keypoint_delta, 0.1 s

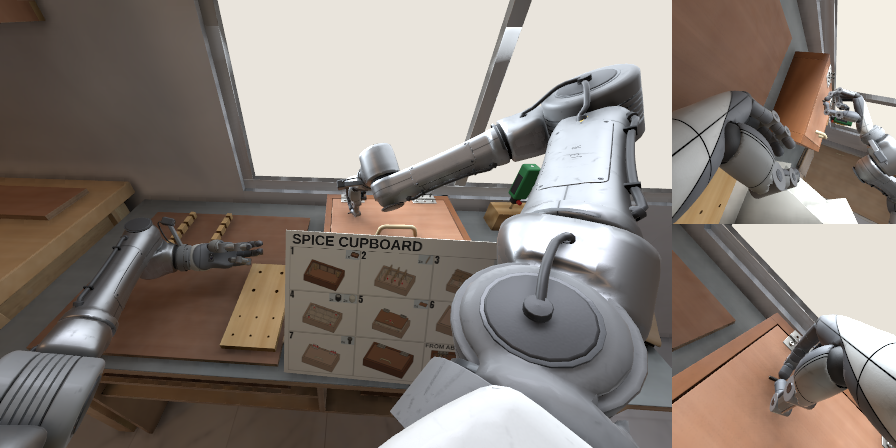R 52 473 637, -1 100 0, -25 0 97, 0, tips 18 41 123, 19 59 124, 7 48 70, -11 45 62. L -206 456 465, 92 -33 -20, -38 -69 -61, 24, tips 15 -30 134, 26 -70 135, 6 -70 136, -11 -44 71. Base. Head -41 39. Camera 590, 0 63 77, 100 0 0

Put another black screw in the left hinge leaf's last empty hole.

R499496500501499502501499502t501506498i500496498m500500500r500499500 L500500500502503502498497497t500500500r500500500 B500500500 E501500
